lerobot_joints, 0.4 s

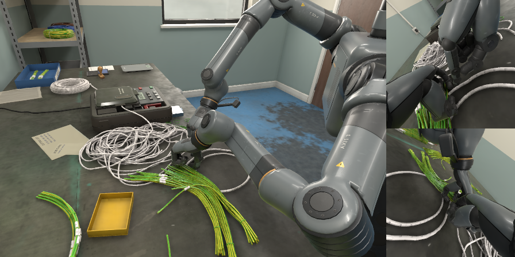R joints 123 16 -131 88 -144 -13 -89, 494 117 32, 2 5 -100, 23 97 5, 0, tips 35 77 94, 29 107 123, 6 41 65, -13 37 59. L joints 13 65 -41 128 25 -62 57, 502 213 0, -1 0 -100, -99 11 1, 7, tips 18 -30 107, 25 -63 109, 6 -44 75, -13 -40 67. Torso joints 557. Camera 243 784 501, 34 -80 -49, -92 -40 2
{"right_j1.pos": 122.6, "right_j2.pos": 16.5, "right_j3.pos": -131.0, "right_j4.pos": 88.3, "right_j5.pos": -144.2, "right_j6.pos": -13.1, "right_j7.pos": -89.0, "right_grip.pos": 0, "right_thumb_x.pos": 35.0, "right_thumb_y.pos": 77.1, "right_thumb_z.pos": 94.3, "right_index_x.pos": 29.1, "right_index_y.pos": 106.6, "right_index_z.pos": 123.2, "right_middle_x.pos": 5.6, "right_middle_y.pos": 40.5, "right_middle_z.pos": 64.6, "right_ring_x.pos": -13.0, "right_ring_y.pos": 37.1, "right_ring_z.pos": 59.3, "left_j1.pos": 12.7, "left_j2.pos": 65.4, "left_j3.pos": -40.8, "left_j4.pos": 128.0, "left_j5.pos": 24.9, "left_j6.pos": -62.2, "left_j7.pos": 56.9, "left_grip.pos": 7, "left_thumb_x.pos": 17.8, "left_thumb_y.pos": -29.8, "left_thumb_z.pos": 107.5, "left_index_x.pos": 25.4, "left_index_y.pos": -62.7, "left_index_z.pos": 109.3, "left_middle_x.pos": 5.6, "left_middle_y.pos": -43.8, "left_middle_z.pos": 74.8, "left_ring_x.pos": -13.1, "left_ring_y.pos": -40.1, "left_ring_z.pos": 66.9, "t1.pos": 557.2}

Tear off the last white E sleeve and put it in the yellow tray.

{"right_j1.pos": 122.6, "right_j2.pos": 16.4, "right_j3.pos": -131.0, "right_j4.pos": 88.2, "right_j5.pos": -144.2, "right_j6.pos": -13.2, "right_j7.pos": -88.9, "right_grip.pos": 0, "right_thumb_x.pos": 35.0, "right_thumb_y.pos": 77.1, "right_thumb_z.pos": 94.3, "right_index_x.pos": 29.8, "right_index_y.pos": 111.1, "right_index_z.pos": 120.6, "right_middle_x.pos": 5.6, "right_middle_y.pos": 40.7, "right_middle_z.pos": 64.3, "right_ring_x.pos": -13.4, "right_ring_y.pos": 37.2, "right_ring_z.pos": 59.9, "left_j1.pos": 12.7, "left_j2.pos": 65.3, "left_j3.pos": -40.9, "left_j4.pos": 127.7, "left_j5.pos": 24.8, "left_j6.pos": -61.9, "left_j7.pos": 56.8, "left_grip.pos": 0, "left_thumb_x.pos": 16.8, "left_thumb_y.pos": -34.8, "left_thumb_z.pos": 107.5, "left_index_x.pos": 25.1, "left_index_y.pos": -55.2, "left_index_z.pos": 109.0, "left_middle_x.pos": 5.6, "left_middle_y.pos": -43.9, "left_middle_z.pos": 74.6, "left_ring_x.pos": -13.3, "left_ring_y.pos": -40.1, "left_ring_z.pos": 66.6, "t1.pos": 557.2}
